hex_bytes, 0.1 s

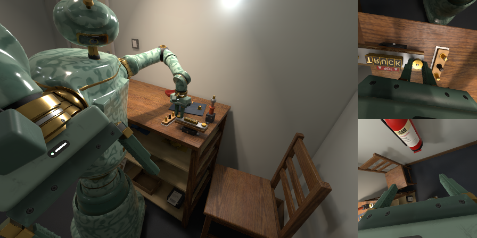R -59 205 122, 58 81 -6, -47 27 -84, 110. L 31 448 813, 0 100 0, -80 0 60, 25. Base. Camera 532, 3 50 86, 100 -6 0

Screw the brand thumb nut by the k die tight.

800800800800800800000800800800800800800A3F800800800
